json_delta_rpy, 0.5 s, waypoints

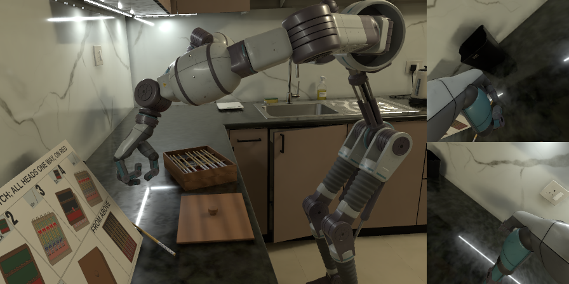R 676 -331 1067, 0 0 -100, 100 0 0, 119, tips 21 -14 152, 30 130 154, 6 130 154. L 857 385 895, -28 22 -93, -96 -7 27, 2, tips 24 -42 133, 27 -74 135, 9 -55 92. Base. Camera 814 1361 1284, -16 -95 -28, -98 18 -4

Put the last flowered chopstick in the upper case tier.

{"right": {"position": {"x": 0.0, "y": -0.2, "z": -0.1}, "index": {"index_x": 0.0, "index_y": -0.1, "index_z": 0.0}, "middle": {"middle_x": 0.0, "middle_y": -0.1, "middle_z": 0.0}}, "left": {"position": {"x": 32.6, "y": 75.5, "z": -46.0}, "rotation": {"roll": -12.9, "pitch": -15.7, "yaw": 28.9}, "thumb": {"thumb_x": 0.0, "thumb_y": 1.0, "thumb_z": 0.0}, "index": {"index_x": 0.0, "index_y": -1.0, "index_z": 0.0}, "middle": {"middle_x": 0.0, "middle_y": 0.0, "middle_z": 0.1}}, "base": {"forward": 0.1, "left": -0.1, "turn_left": 0.0}}
